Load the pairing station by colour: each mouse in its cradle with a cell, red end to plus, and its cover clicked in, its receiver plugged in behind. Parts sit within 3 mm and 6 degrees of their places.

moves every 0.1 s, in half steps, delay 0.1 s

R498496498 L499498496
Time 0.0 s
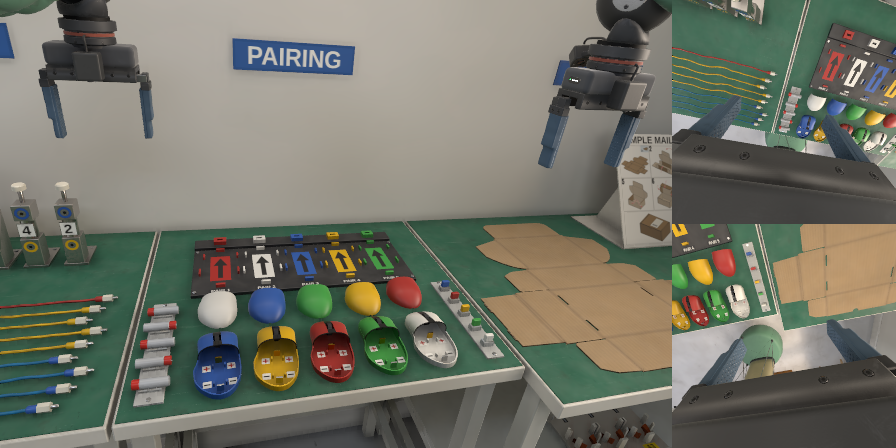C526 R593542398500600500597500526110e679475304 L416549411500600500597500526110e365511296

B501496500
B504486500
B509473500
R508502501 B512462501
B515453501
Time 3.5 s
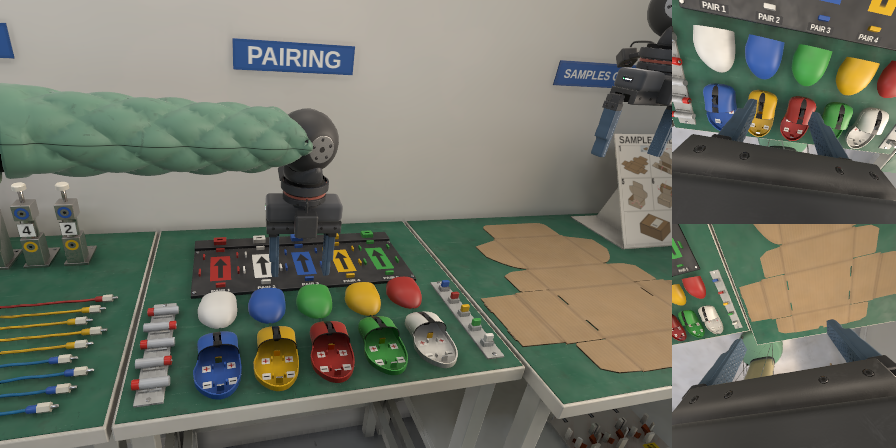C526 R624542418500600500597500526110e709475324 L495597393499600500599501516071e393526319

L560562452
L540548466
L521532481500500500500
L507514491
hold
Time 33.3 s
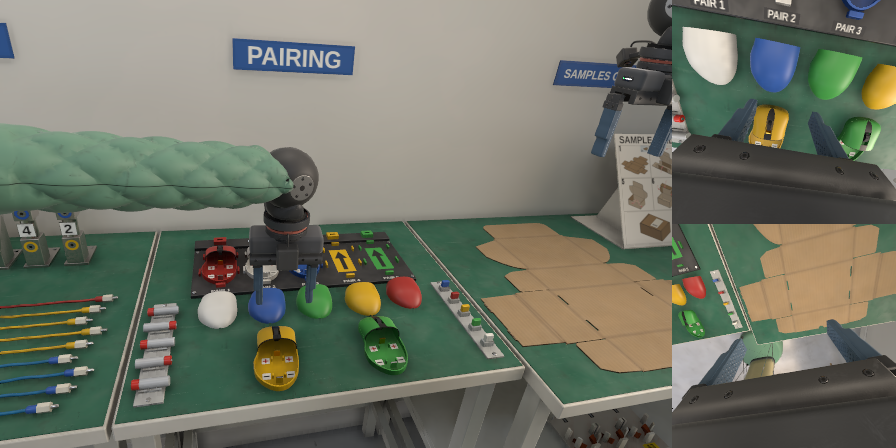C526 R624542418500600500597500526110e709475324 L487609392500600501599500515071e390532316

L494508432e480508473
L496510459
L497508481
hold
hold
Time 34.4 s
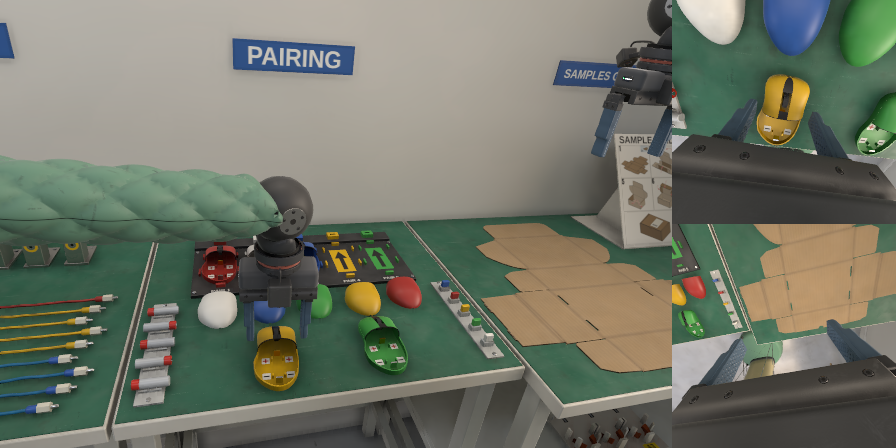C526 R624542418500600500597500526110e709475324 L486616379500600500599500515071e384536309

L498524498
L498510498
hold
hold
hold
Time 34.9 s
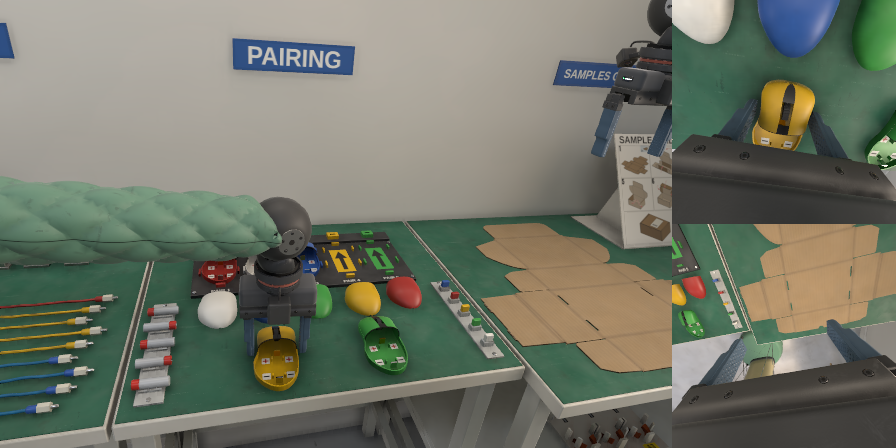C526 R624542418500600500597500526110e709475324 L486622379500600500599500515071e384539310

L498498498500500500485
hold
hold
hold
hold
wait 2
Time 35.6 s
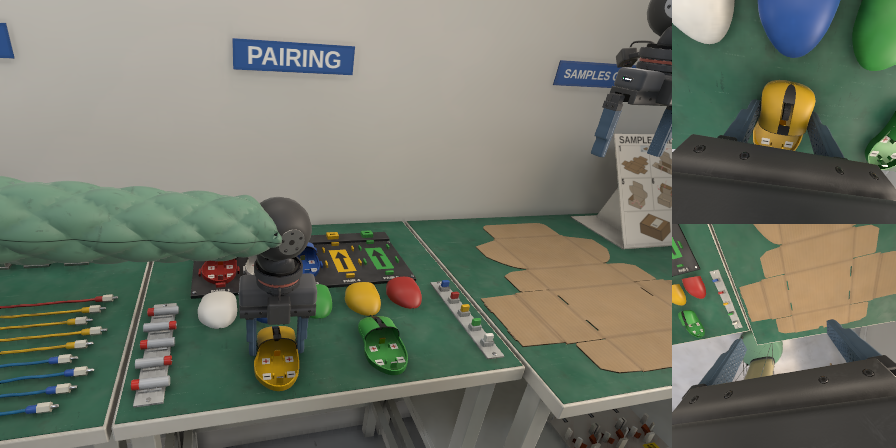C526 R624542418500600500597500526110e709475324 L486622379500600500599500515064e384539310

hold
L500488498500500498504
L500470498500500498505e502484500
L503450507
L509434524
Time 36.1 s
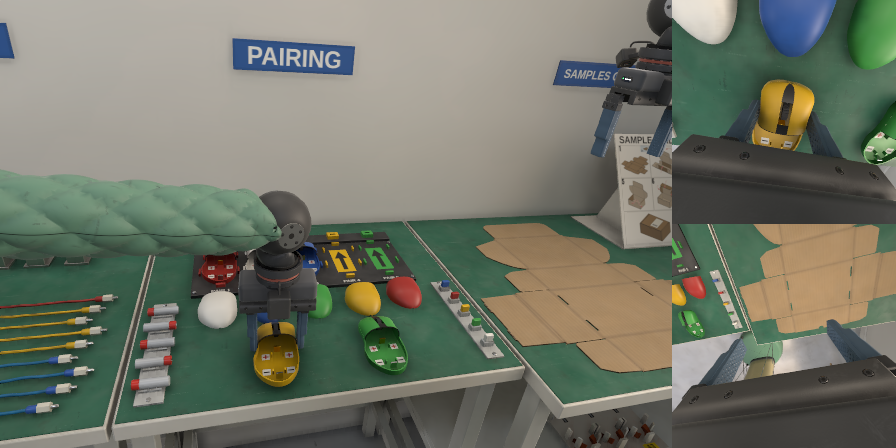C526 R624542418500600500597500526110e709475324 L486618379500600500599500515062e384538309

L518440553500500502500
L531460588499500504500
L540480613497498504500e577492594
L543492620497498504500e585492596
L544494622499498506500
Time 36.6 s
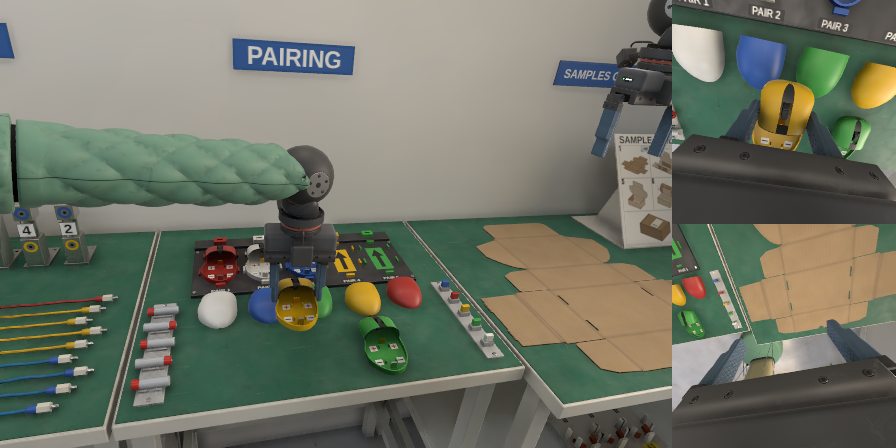C526 R624542418500600500597500526110e709475324 L493608399498600498599502516062e394532321

L543496620499496506500
L543496620499496506500
L542498622499496506500e605512585
L543500620499498506500e611512581
L544500622499498504500e618518578
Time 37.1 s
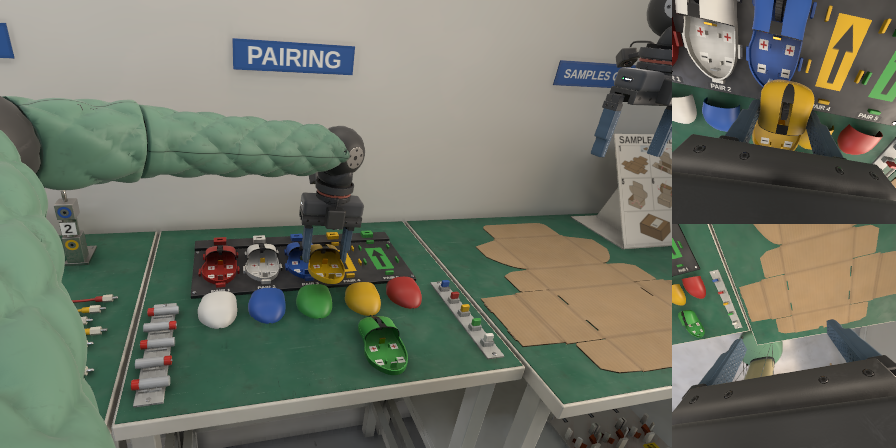C526 R624542418500600500597500526110e709475324 L504608431493600495598508519062e417532343

L538510609499498504500e609530567
L530524585e595534555
L518532555502498502500e569538539
L507532523e539532522
L497524504502500500500
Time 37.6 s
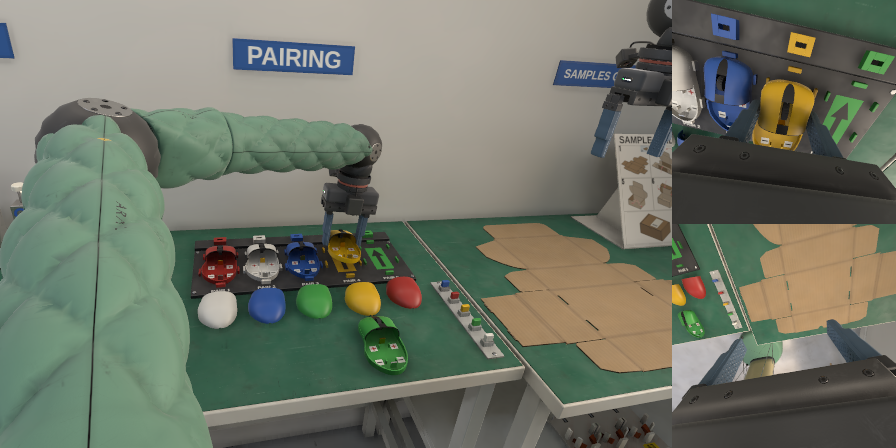C526 R624542418500600500597500526110e709475324 L512614453491599493597511520062e440537357

hold
hold
hold
L500502498
L500506500502502502500
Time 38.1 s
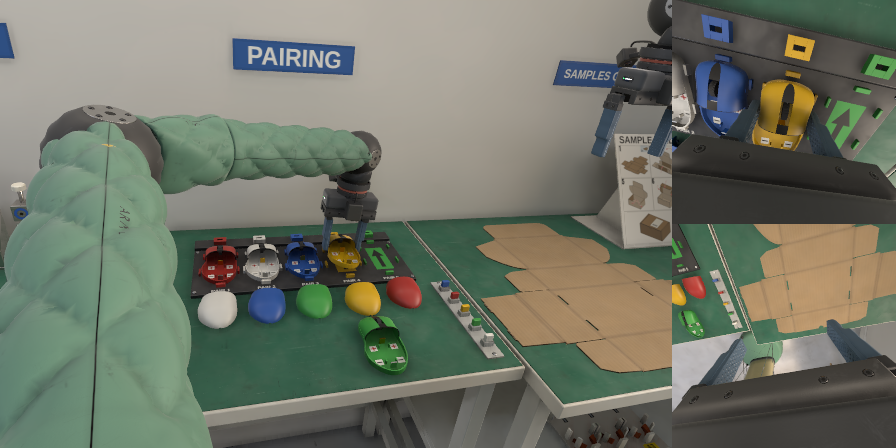C526 R624542418500600500597500526110e709475324 L512616453491599494597510520062e440538358

L500506500
L500504498
L500502500
L502502502500500498500
L502502502503500492500
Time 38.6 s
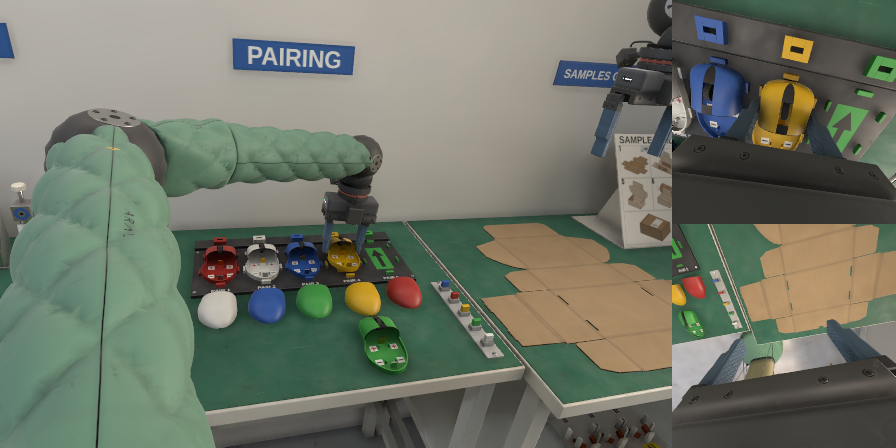C526 R624542418500600500597500526110e709475324 L512618454490599495597511519062e441539358

L500504498508500487500
L499504496508500487500
L497504495508500489500
hold
L498498498503500496500
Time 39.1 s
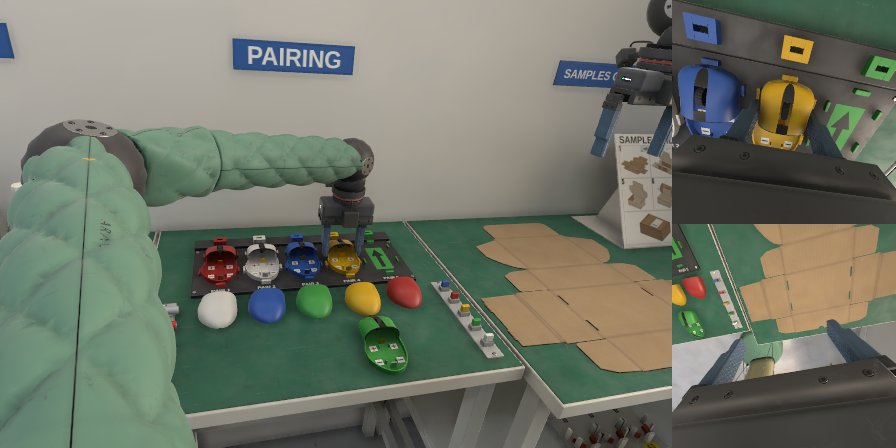C526 R624542418500600500597500526110e709475324 L513620454499600500598501520062e436542356

hold
hold
L498498498500500500510
hold
hold
hold
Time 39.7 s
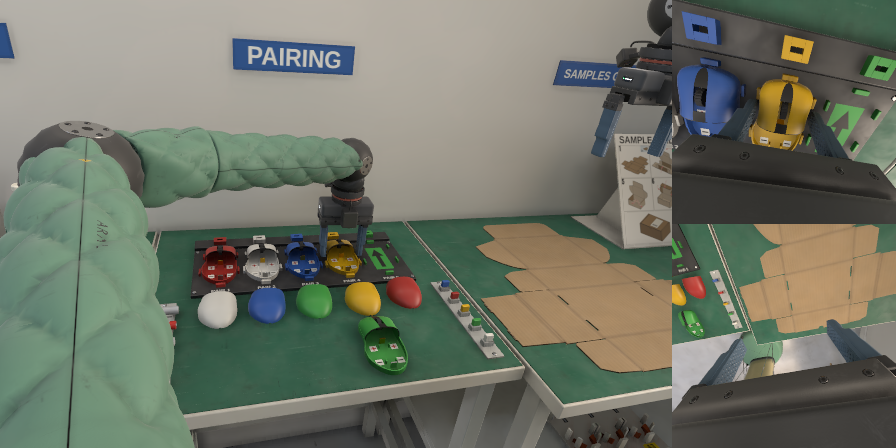C526 R624542418500600500597500526110e709475324 L513620454499600500598501520072e435543356

L498486498
L499466496
L503450478e500480498
L512444447e484470487
L521454412e469474479
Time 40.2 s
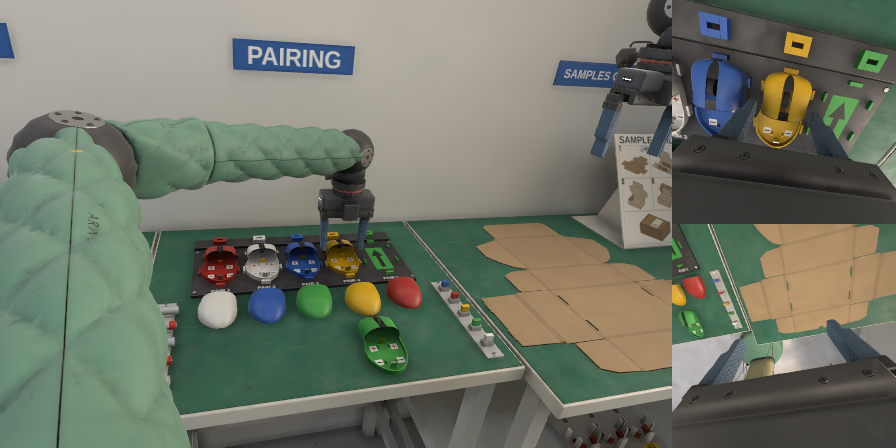C526 R624542418500600500597500526110e709475324 L513615453499600500598501520072e434540355

L526470383e457484473
L530488367e456488471
L531494361e459494474
L533498363498500498500e465498477
L533500361e471498479
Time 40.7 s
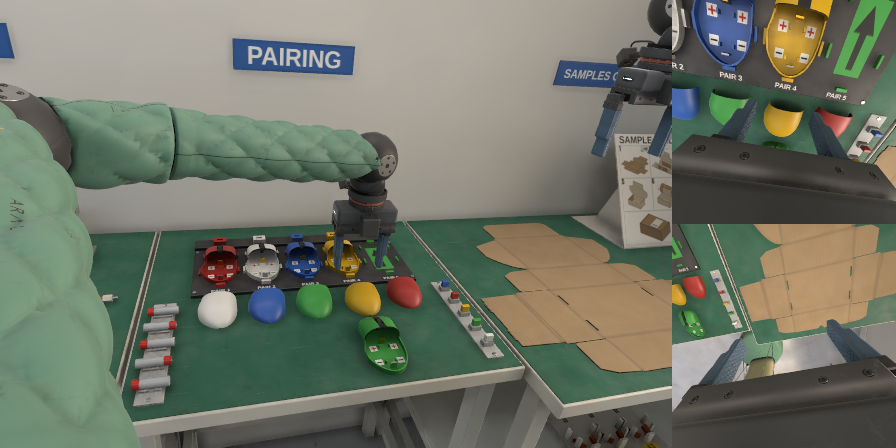C526 R624542418500600500597500526110e709475324 L520608421499600501598501520072e422533346

L532502365e476496482
L528502379e484498487
L523506402e493504495
L514510435e496510499
L507510465e501512504
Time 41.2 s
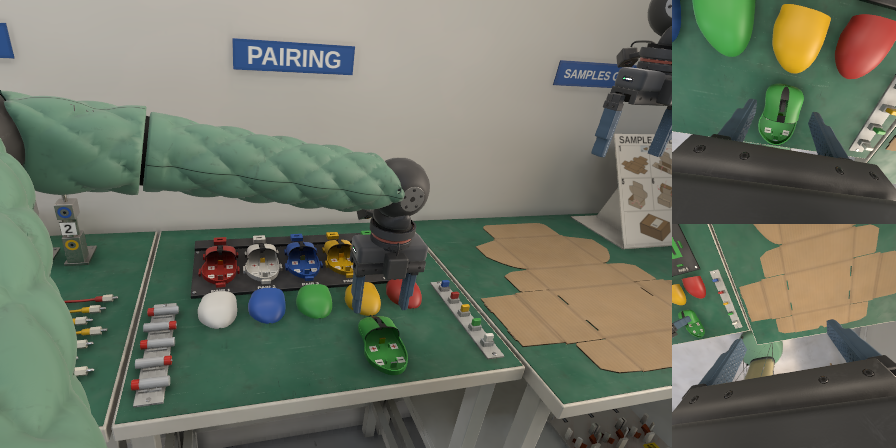C526 R624542418500600500597500526110e709475324 L528610392500600501598500520072e415530341

L502506484
hold
hold
hold
L498508498
L498524498
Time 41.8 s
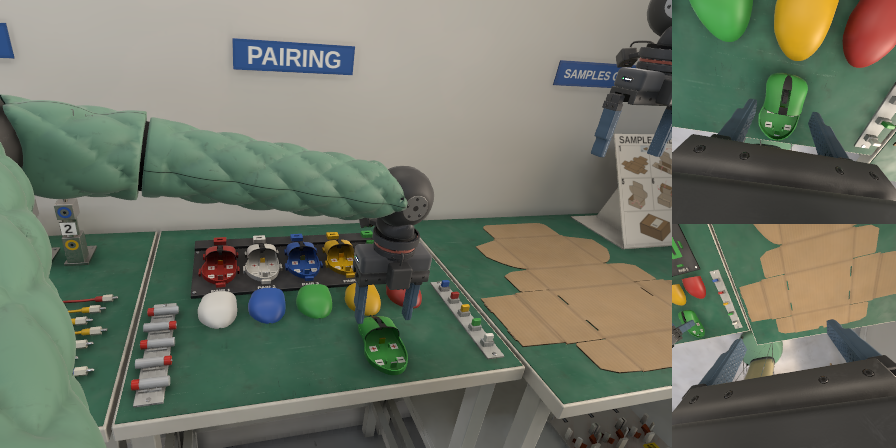C526 R624542418500600500597500526110e709475324 L528611390500600500598500520072e415531341

L498540498
L500544498
L501538496
L500526498
L498508498
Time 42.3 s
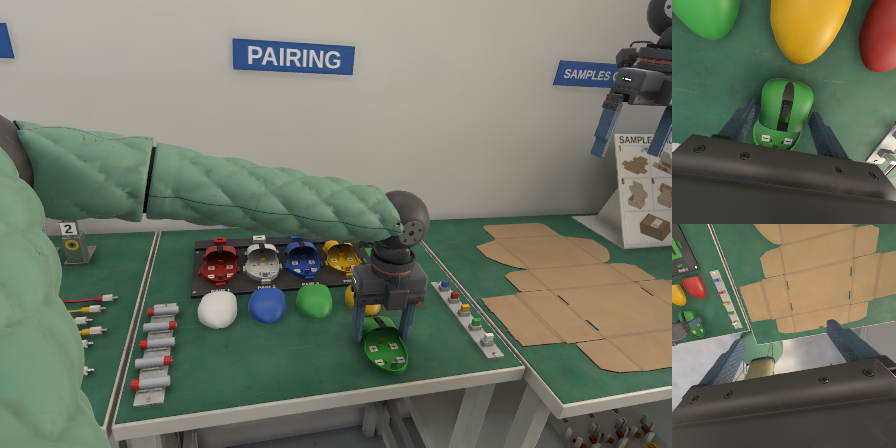C526 R624542418500600500597500526110e709475324 L529621389500600500598500520072e415536342

Le507502505
hold
hold
L498498498500498500484
hold
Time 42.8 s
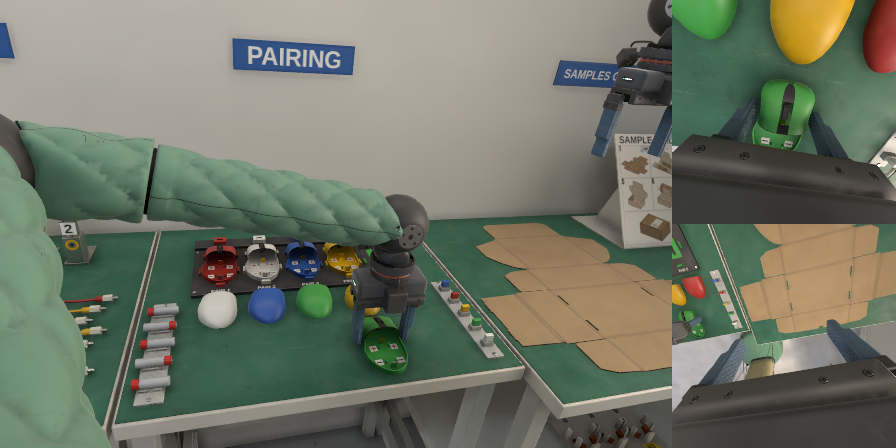C526 R624542418500600500597500526110e709475324 L528622389500600500598500520072e415536342

hold
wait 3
L500494498
L500476498
L500456502
L499438520
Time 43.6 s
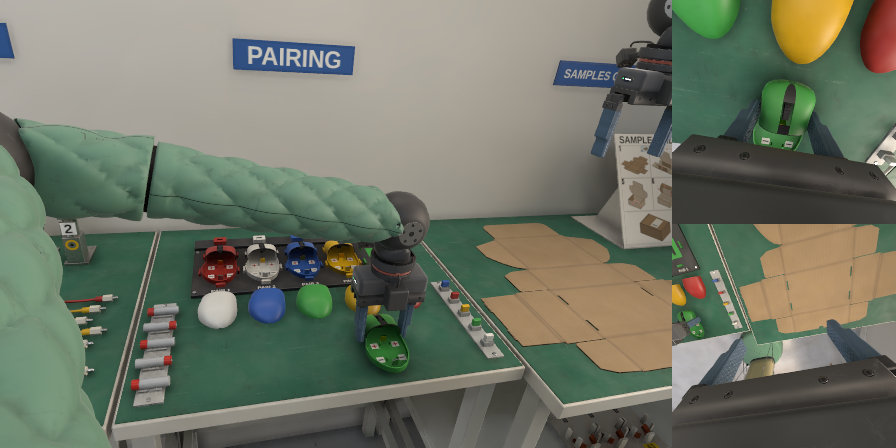C526 R624542418500600500597500526110e709475324 L529619389500600500598500520064e415536342

L501434545
L506450582498500502500e541484526
L509472615497502504500e562494542
L511488631497502506500e573506549
L508494635499500506500e581516553
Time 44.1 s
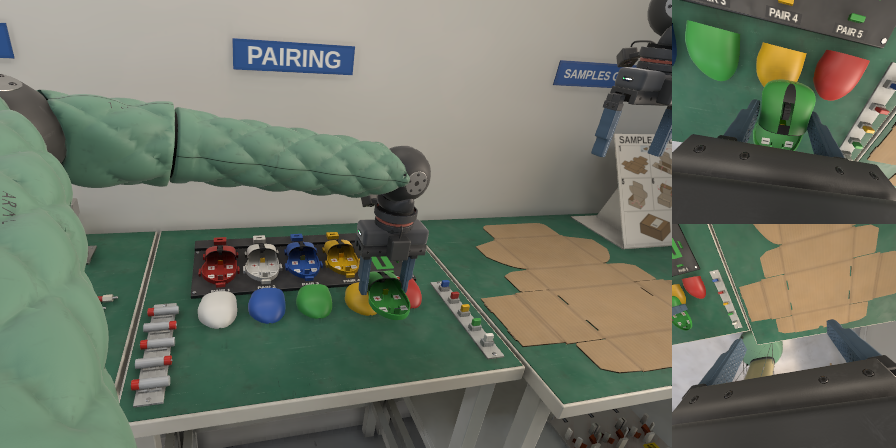C526 R624542418500600500597500526110e709475324 L530608409498600498598502520064e422530346

L507496630499500506500e589518554
L507498630499500506500e595522553
L508498633499500506500e603526552
L509504627499500506500e608532549
L508518610499502506500e607538544
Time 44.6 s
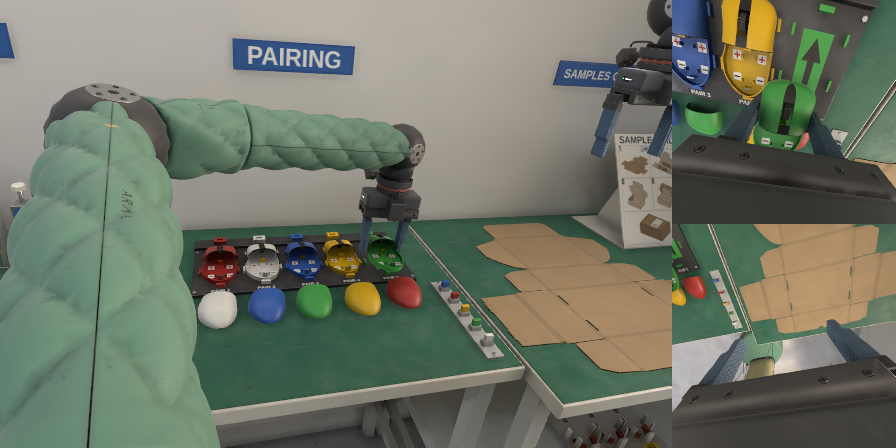C526 R624542418500600500597500526110e709475324 L532608443493600495598508520064e442533358

L504530583e590540536
L501534547502500502500
L498530516
L498518500
hold
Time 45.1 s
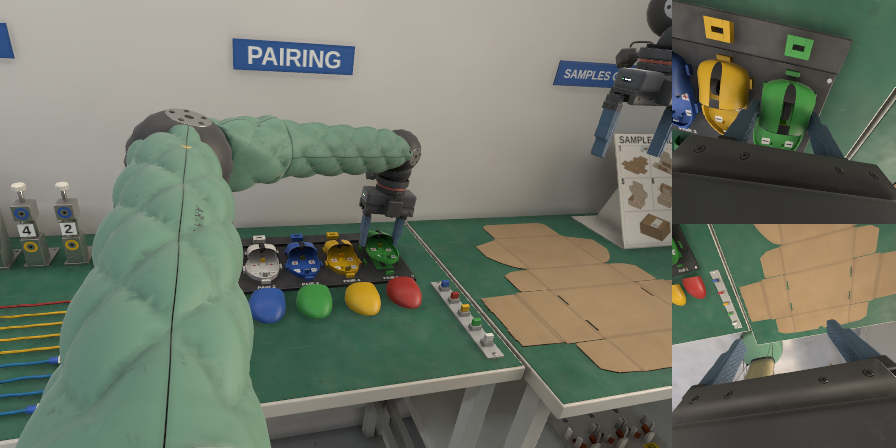C526 R624542418500600500597500526110e709475324 L533616458491599494598510519064e458539364

hold
hold
hold
hold
L497502495
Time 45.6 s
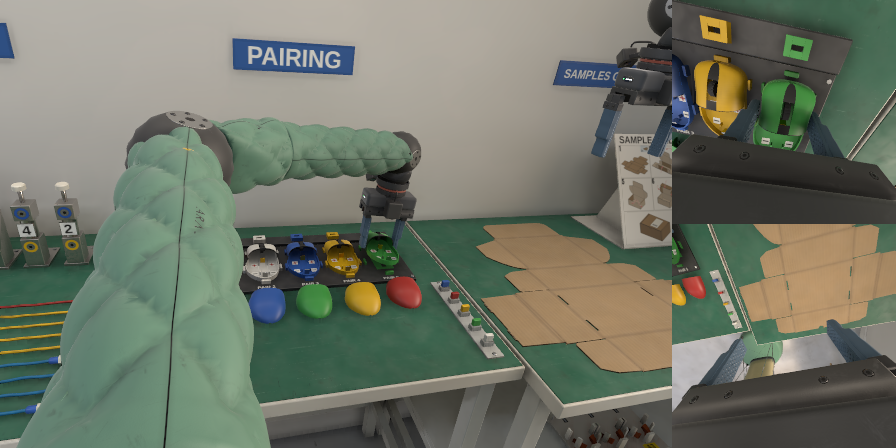C526 R624542418500600500597500526110e709475324 L533616458491599494598510519064e458540364

L497506495
L497508495
L498506498
L502502500
L504500503
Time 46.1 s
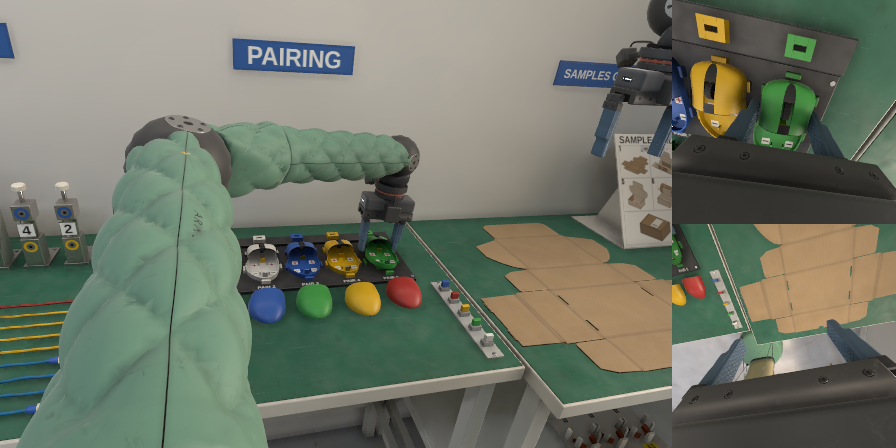C526 R624542418500600500597500526110e709475324 L533618458491599494598510519064e458541364

L502500502505500495500
L498504498508500487500
L497504495508500485500
L497504495508500489500
L498500498505500493500
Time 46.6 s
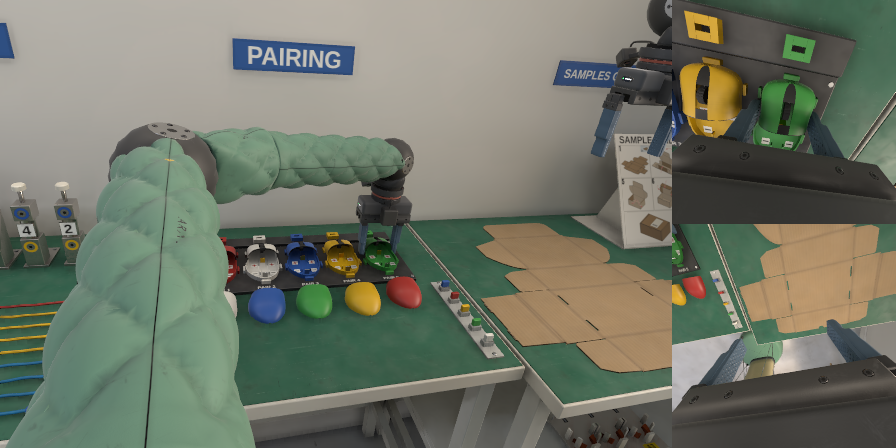C526 R624542418500600500597500526110e709475324 L533620459498600499598502520064e454543363

hold
hold
hold
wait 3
L497498495
hold
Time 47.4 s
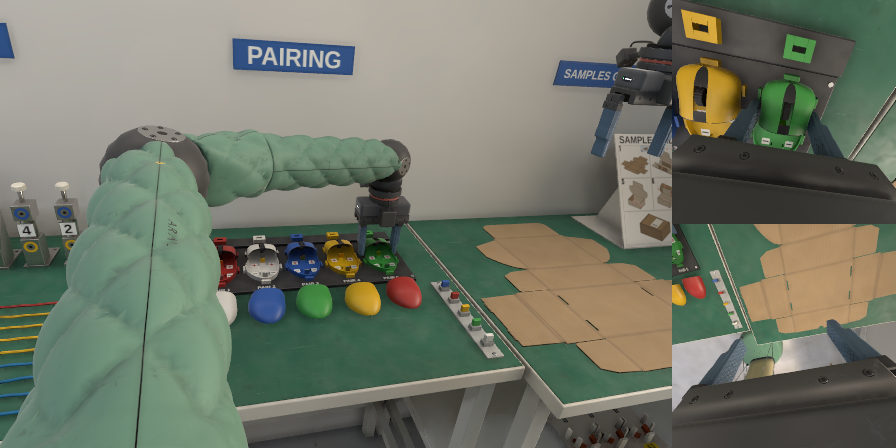C526 R624542418500600500597500526110e709475324 L533620459500600500598500520064e452544363

hold
hold
L498498498500500500510
L498498498500500500508
hold
hold
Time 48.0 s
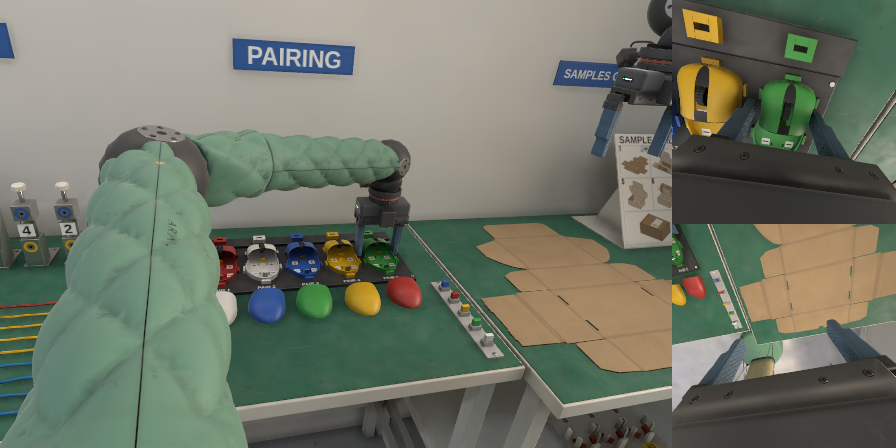C526 R624542418500600500597500526110e709475324 L533620458500600500598500520074e451544363

L500486498
L500466498e516492504
L485450490500498500500e497480495
L459442474500494500500e468474485
L428452455500484500500e435478472
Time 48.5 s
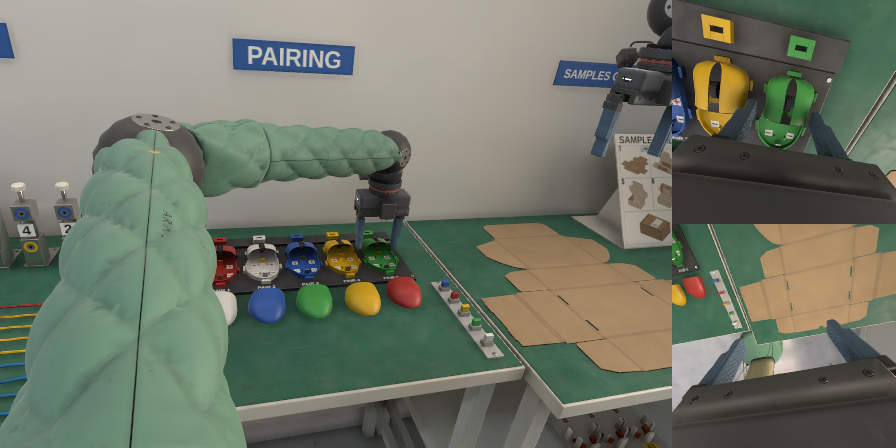C526 R624542418500600500597500526110e709475324 L531614457500600500598500521072e450541362

L402470439500470500500e411482458
L387486428500454500500e399490448
L384494426500444500500e397496442
L384498426500438500500e400496436
L386498426498436500500e407494433
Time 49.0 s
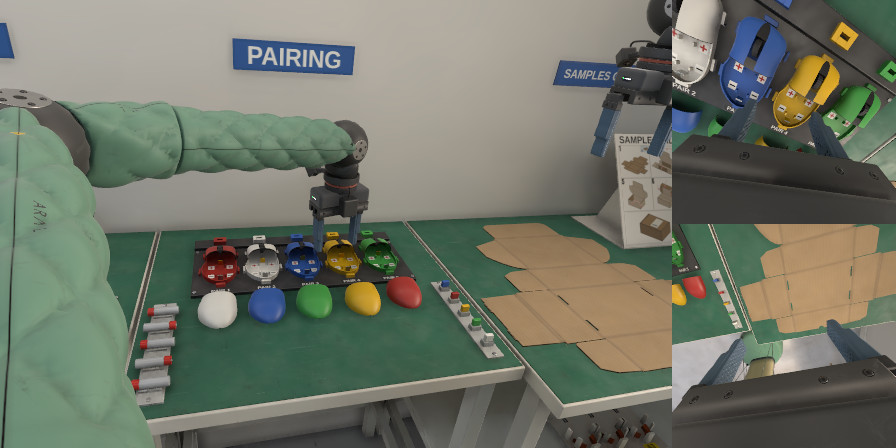C526 R624542418500600500597500526110e709475324 L506609442500600501585500553072e425534349

L384498426498436500500e409498430
L386496426498436500500e416496427
L385498428498436500500e420496423
L382498426500436500500e421498417
L386498426500438500500e426504416
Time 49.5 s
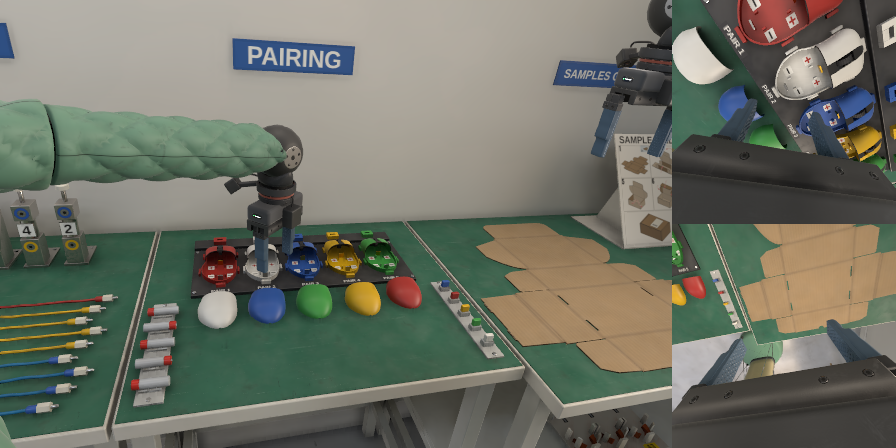C526 R624542418500600500597500526110e709475324 L477609423500600500543500591072e400531328

L386498426500438500500e430504413
L386498426498438500500e434508411
L387498428498442500500e441508410
L393504433500452500500e448514415
L402516439500464500500e455520422
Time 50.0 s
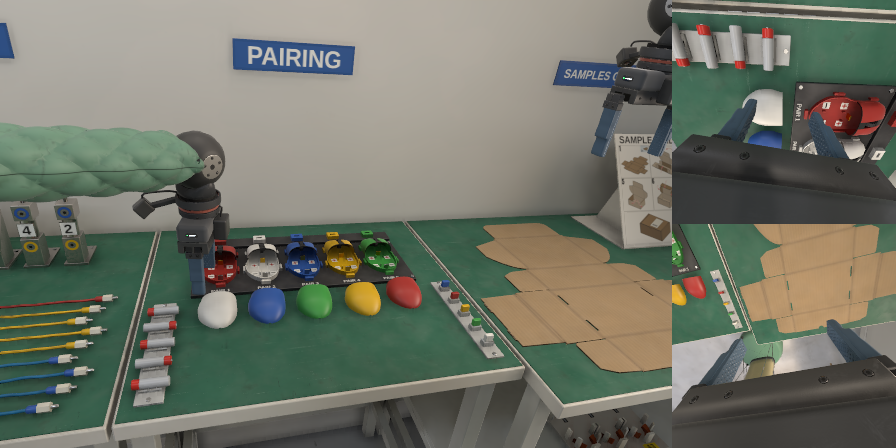C526 R624542418500600500597500526110e709475324 L451609406500600500495500600072e381531303

L428524453498480500500e471520449
L456528471498490500500
L483522489
hold
L500500498
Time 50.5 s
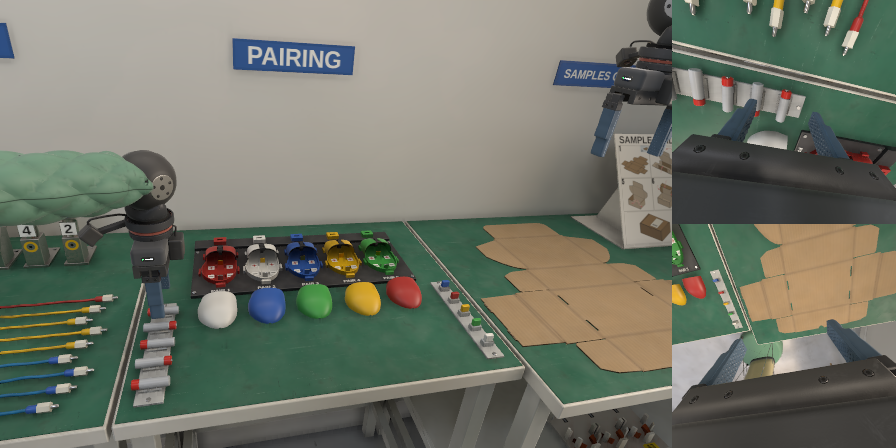C526 R624542418500600500597500526110e709475324 L435615397501600500477500597072e373535289

hold
hold
hold
hold
L502496500
hold
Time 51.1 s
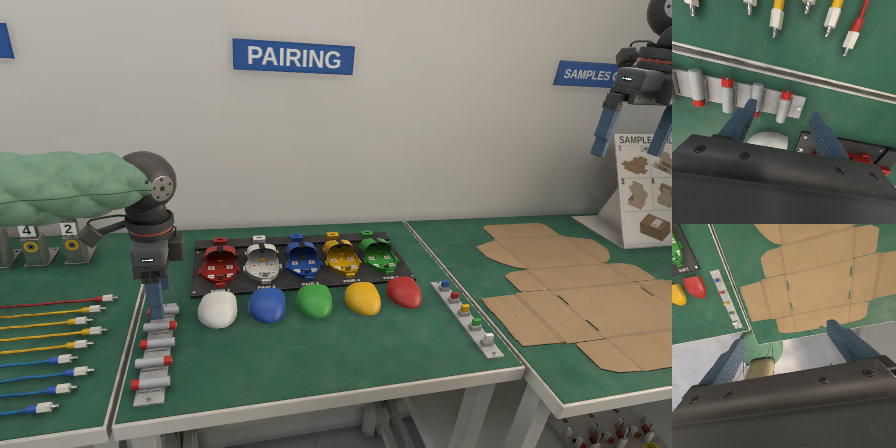C526 R624542418500600500597500526110e709475324 L435615396500600500477500597072e373535288

L502496498
hold
L500498498
L500498498502500500460
L500498498502500500460
L500498498500500500460
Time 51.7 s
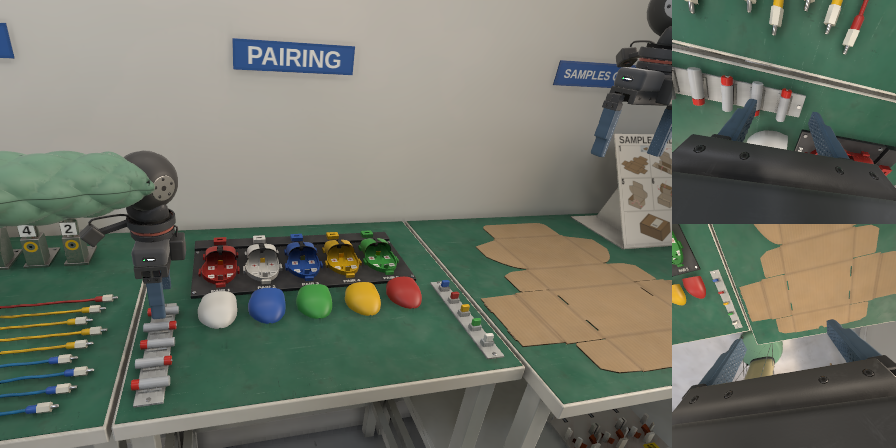C526 R624542418500600500597500526110e709475324 L435615397500600500477500597072e373535289

L500498498500500500461
hold
L498496498
L498498498
L501508496
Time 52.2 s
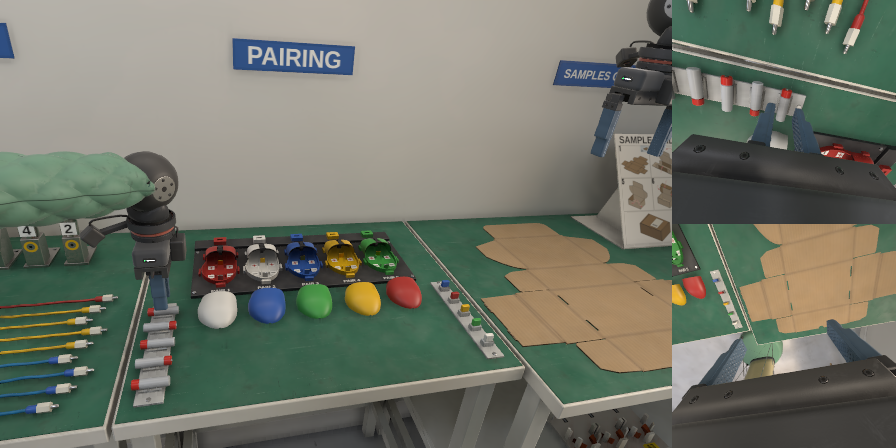C526 R624542418500600500597500526110e709475324 L435615397500600500477500597025e373535289

L503520496500498500500
L501524496
L500522498
hold
hold
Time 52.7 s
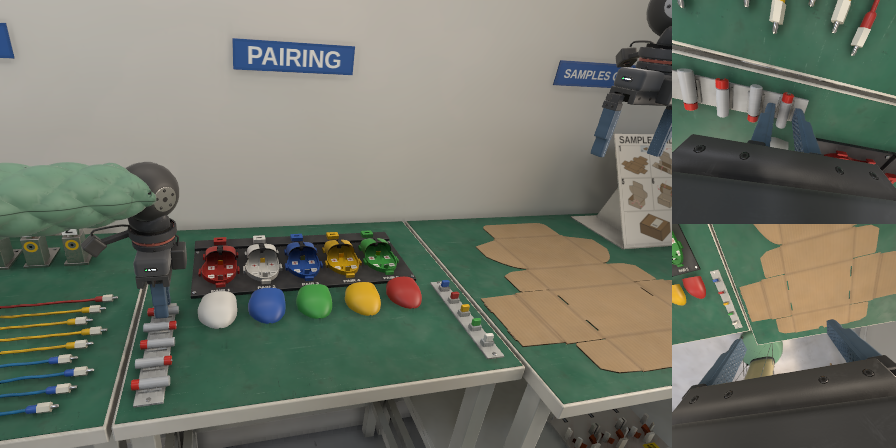C526 R624542418500600500597500526110e709475324 L435620396500600500476500597025e373537289

L500496498
hold
L500498498500500500475
hold
hold
hold
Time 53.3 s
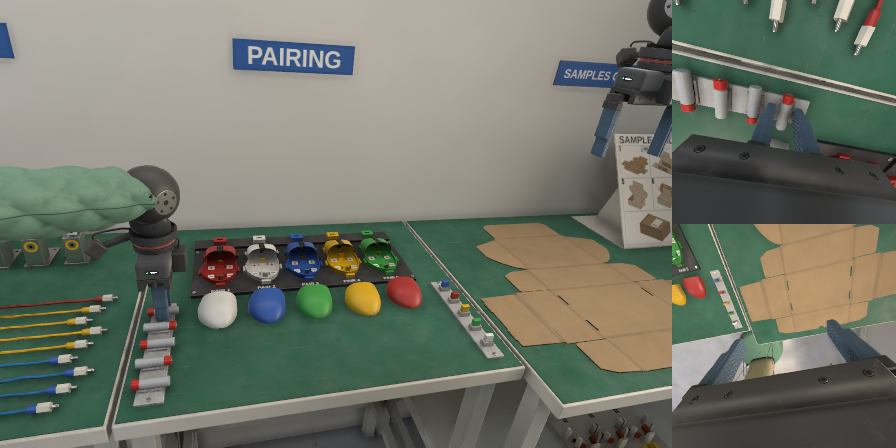C526 R624542418500600500597500526110e709475324 L435620396500600500476500597017e373537289

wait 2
L498494498
L498478498
L502456500500502500500e507482509
L512442516500516500500
L521442536500536500500
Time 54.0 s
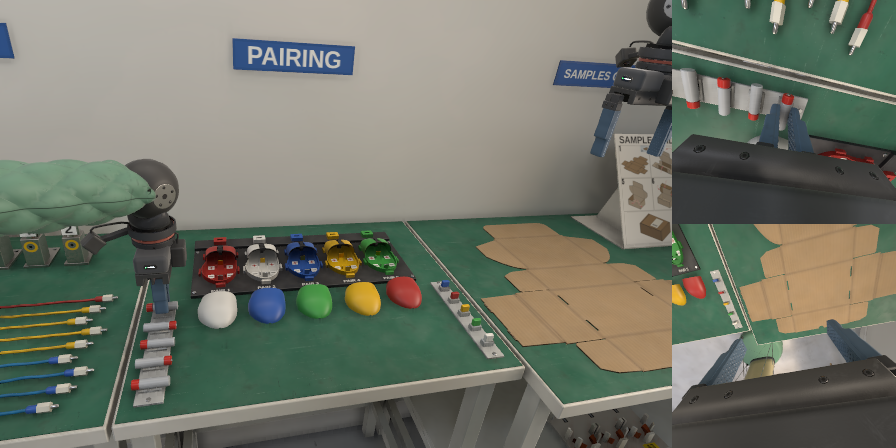C526 R624542418500600500597500526110e709475324 L435616397500600500477500597013e373535289

L528456555500564500500
L533474564500586500500e538496572
L536490570500596500500e544502581
L540494573502594500500e548504582
L540502573502594500500e549514580
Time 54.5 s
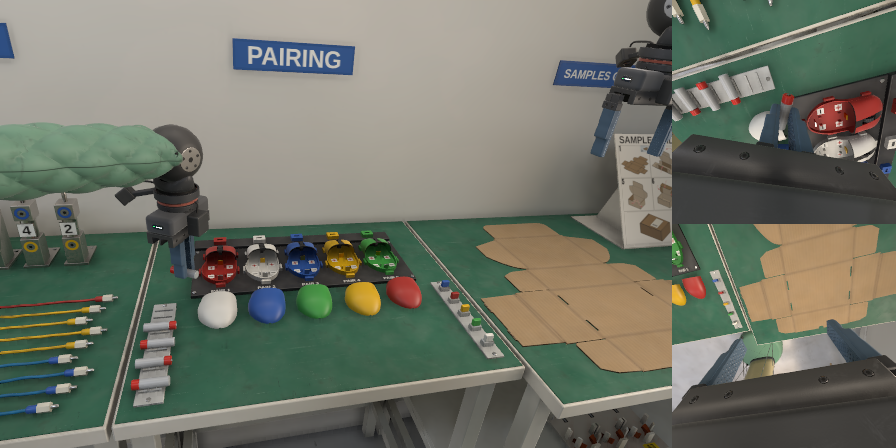C526 R624542418500600500597500526110e709475324 L442608408500600499526500597013e380532302

L538506570502600500500e551516578
L530514559502598500500e544522567
L525522546502594500500e538528556
L514528526500564500500e527524538
L505528509500532500500e516524525
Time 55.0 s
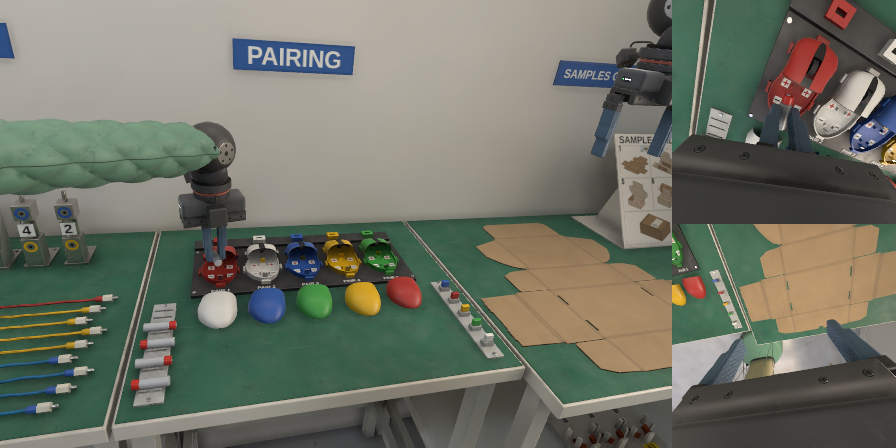C526 R624542418500600500597500526110e709475324 L451611427500600500593500538013e390535317

L498516500500510500500e508520513
Le507510509
hold
hold
L500504498500502500500
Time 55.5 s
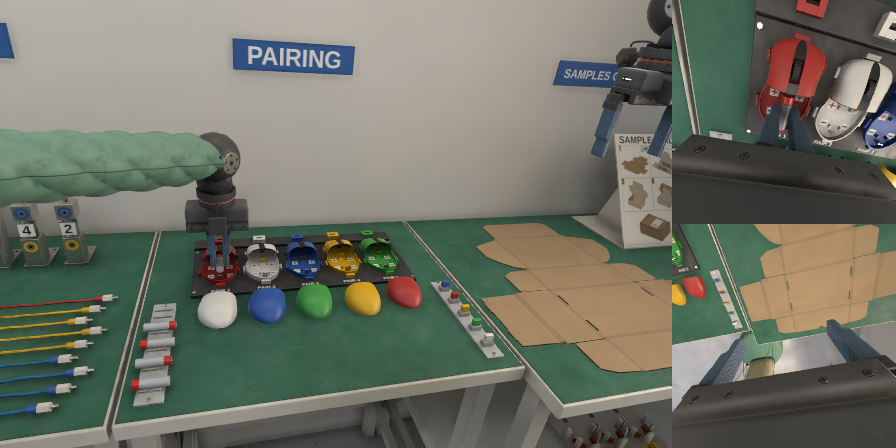C526 R624542418500600500597500526110e709476324 L452615429500600500597500524013e392537319

L500510498
L500514498
L498514498
L498518498
L498522498
